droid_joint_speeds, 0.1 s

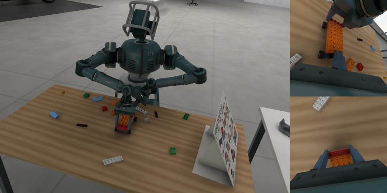R joints 94 27 -103 93 69 -76 88, 552 -116 52, 37 -11 -92, -30 -95 0, 63. L joints 90 26 -109 124 -154 49 110, 411 -66 72, 51 -61 -61, -44 -79 43, 0. Torso joints 233. Base. Camera 1531 -118 828, -86 10 -50, 7 99 7

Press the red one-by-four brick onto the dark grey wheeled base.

[0.09, -0.02, -0.07, 0.05, 0.01, 0.01, 0.07, 0.29, -0.03, 0.01, -0.01, 0.01, -0.05, 0.01, 0.01, 0.99, 0.012, 0.000, 0.000, 0.00]
